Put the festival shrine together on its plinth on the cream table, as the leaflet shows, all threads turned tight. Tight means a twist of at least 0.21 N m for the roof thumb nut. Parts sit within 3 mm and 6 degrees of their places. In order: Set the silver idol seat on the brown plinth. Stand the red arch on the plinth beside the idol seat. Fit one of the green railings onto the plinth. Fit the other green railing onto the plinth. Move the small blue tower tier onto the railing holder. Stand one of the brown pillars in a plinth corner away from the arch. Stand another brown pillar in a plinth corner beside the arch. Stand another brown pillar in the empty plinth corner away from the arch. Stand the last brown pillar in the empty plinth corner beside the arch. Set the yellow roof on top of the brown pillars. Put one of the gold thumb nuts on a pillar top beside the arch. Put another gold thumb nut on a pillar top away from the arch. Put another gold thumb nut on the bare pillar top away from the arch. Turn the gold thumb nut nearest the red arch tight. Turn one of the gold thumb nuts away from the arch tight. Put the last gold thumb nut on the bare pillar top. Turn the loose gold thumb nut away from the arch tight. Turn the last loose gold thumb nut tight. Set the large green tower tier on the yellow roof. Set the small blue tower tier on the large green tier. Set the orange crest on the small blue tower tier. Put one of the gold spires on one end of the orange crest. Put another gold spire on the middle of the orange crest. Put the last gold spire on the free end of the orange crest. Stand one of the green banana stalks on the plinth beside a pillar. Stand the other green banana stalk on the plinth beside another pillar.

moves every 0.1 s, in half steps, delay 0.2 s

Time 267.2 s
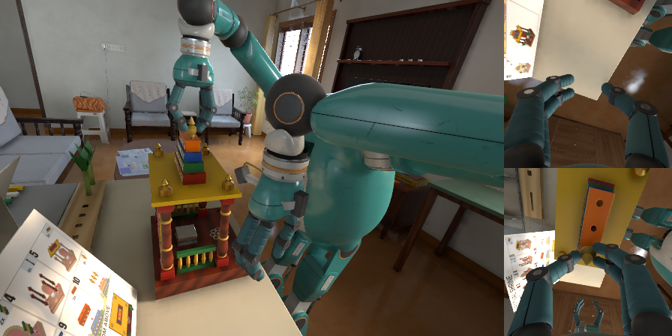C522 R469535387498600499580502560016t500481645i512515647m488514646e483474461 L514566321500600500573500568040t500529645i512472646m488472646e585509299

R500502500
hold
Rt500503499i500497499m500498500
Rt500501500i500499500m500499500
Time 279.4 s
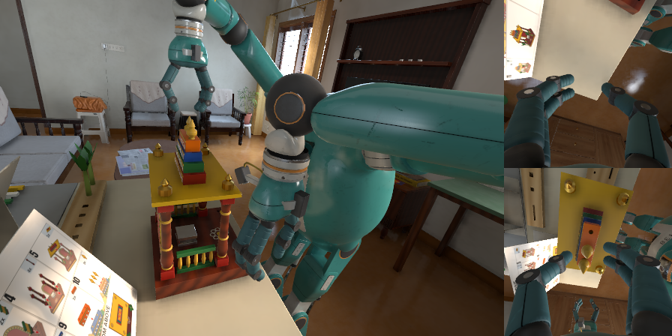C522 R462526403500600501581500559053t500465645i512534647m488534647e482471473 L514566321500600500573500568040t500529645i512472646m488472646e585509299

R468574572500506500500
R470574572500508500500
R468576572500510500500
R468576572500510500500
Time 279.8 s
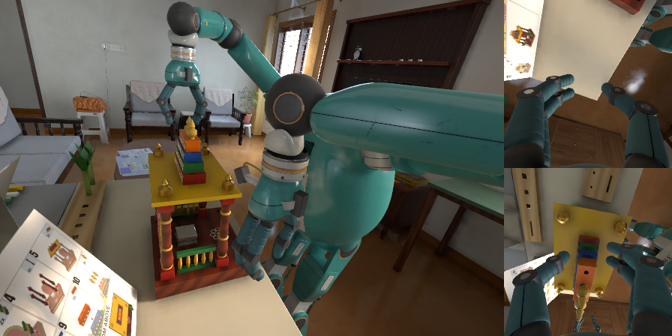C522 R455542419500600501584500555054t500464645i512535647m488535647e478475488 L514566321500600500573500568040t500529645i512472646m488472646e585509299

R468574570500510498500
R468574570500512500500e490526549
R468574570500512500500e494524548
R468574570500512500500
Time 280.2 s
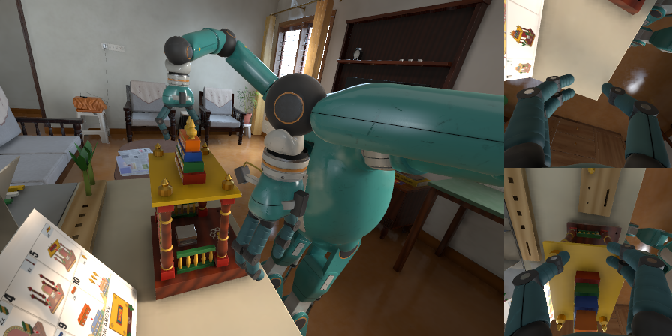C522 R449557433500600501587499549054t500464645i512535647m488535647e474481500 L514566321500600500573500568040t500529645i512472646m488472646e585509299

R468572570500512500500
R470576572500510500500
R468574572500510500500
R468574570500510500500
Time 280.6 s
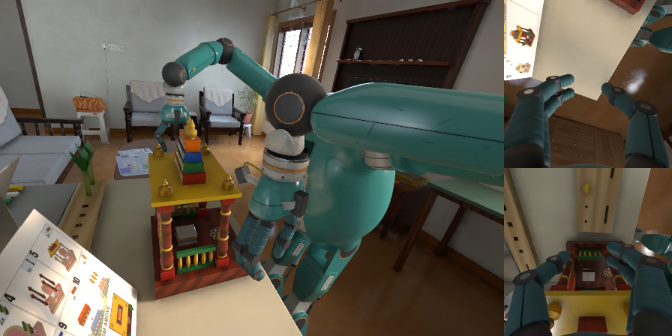C522 R441575450501600500592499540054t500464645i512535647m488535647e473488510 L514566321500600500573500568040t500529645i512472646m488472646e585509299

R468574570500508500500
R471576568500506502500e497530528
R472580562500506502500
R477584551
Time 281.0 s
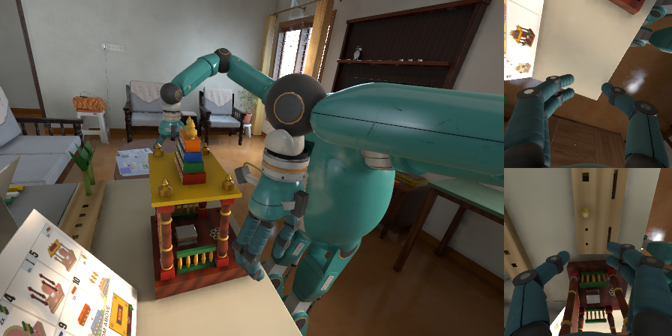C522 R435591465501600500594499535054t500464645i512535647m488535647e472496518 L514566321500600500573500568040t500529645i512472646m488472646e585509299

R483586540500504500500e486552512
R491568521e487548508
R497548508e490530500
R498524500e495510495
